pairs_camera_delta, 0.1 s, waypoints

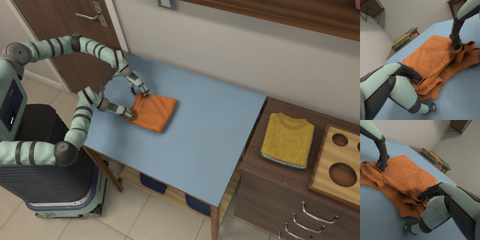R -251 -21 1374, 30 40 86, 89 19 -40, 53, tips 13 7 104, 18 72 105, 3 72 105. L -198 -124 1436, 12 73 67, -87 -25 43, 52, tips 13 -7 104, 18 -72 105, 3 -72 105. Base. Camera 1125, -10 -55 -83

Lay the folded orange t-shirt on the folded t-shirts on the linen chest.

R: position x=+2 y=+3 z=+0 rotation rx=+0.0 ry=-0.1 rz=+0.0 grip=-11 thumb thumb_x=+0 thumb_y=+6 thumb_z=+0 index index_x=+0 index_y=-5 index_z=+0 middle middle_x=+0 middle_y=-5 middle_z=+0 | L: position x=+2 y=+1 z=+2 rotation rx=-0.5 ry=+0.4 rz=-0.2 grip=-11 thumb thumb_x=+0 thumb_y=-6 thumb_z=+0 index index_x=+0 index_y=+5 index_z=+0 middle middle_x=+0 middle_y=+5 middle_z=+0 | base forward=+0 left=+0 turn_left=-0.1
